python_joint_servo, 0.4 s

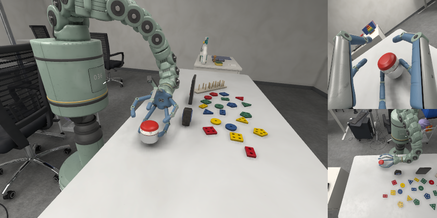R joints 19 34 -22 14 -68 33 -24, 491 -259 91, 0 -99 -14, -2 14 -99, 100, tips 0 -54 191, 51 -17 191, 34 46 192, -34 46 192, -51 -17 191. Torso joints 161. Camera 638 -682 365, -21 87 -45, 97 25 4
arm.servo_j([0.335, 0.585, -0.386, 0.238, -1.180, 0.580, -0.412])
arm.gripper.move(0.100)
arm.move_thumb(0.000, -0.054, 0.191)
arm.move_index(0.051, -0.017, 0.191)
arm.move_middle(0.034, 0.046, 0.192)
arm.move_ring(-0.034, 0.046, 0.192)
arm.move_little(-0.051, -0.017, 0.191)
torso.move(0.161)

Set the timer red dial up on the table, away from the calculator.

arm.servo_j([0.254, 0.597, -0.317, 0.239, -1.236, 0.563, -0.380])
arm.gripper.move(0.086)
arm.move_thumb(0.000, -0.057, 0.191)
arm.move_index(0.055, -0.018, 0.191)
arm.move_middle(0.015, 0.020, 0.187)
arm.move_ring(-0.017, 0.023, 0.188)
arm.move_little(-0.055, -0.018, 0.191)
